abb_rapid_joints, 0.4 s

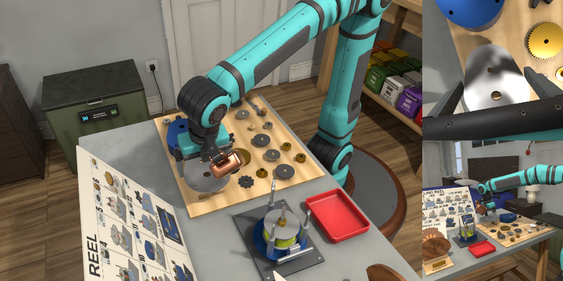R joints -20 -2 106 -10 79 -68, 601 153 917, 0 -18 -98, -100 0 0, 108. Camera 750 708 1510, -22 -71 -66, -94 33 -4
MoveAbsJ [-19.7,-1.6,106.4,-9.9,78.6,-68.3], vmax, fine, tool0;
g_MoveTo 108.3;

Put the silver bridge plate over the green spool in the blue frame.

MoveAbsJ [-19.9,-2.0,104.4,-9.8,81.0,-68.4], vmax, fine, tool0;
g_MoveTo 100.4;
